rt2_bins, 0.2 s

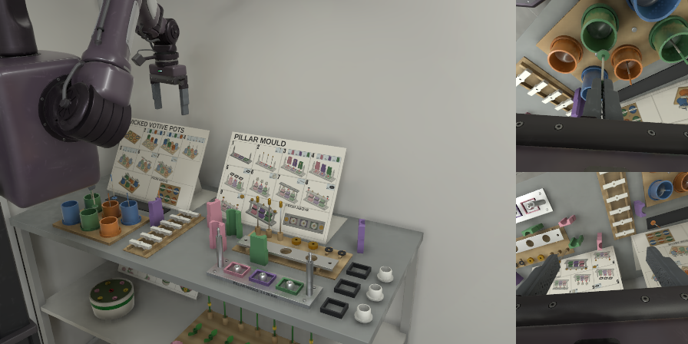R 471 85 421, 0 0 -100, 0 100 0, 110. L 331 361 154, 27 -16 -95, 52 86 0, 2. Base. Camera -325 -970 729, 69 63 -37, 67 -75 -3

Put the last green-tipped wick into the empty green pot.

0 128 128 128 128 128 128 0 115 130 129 128 128 122 254 128 128 128
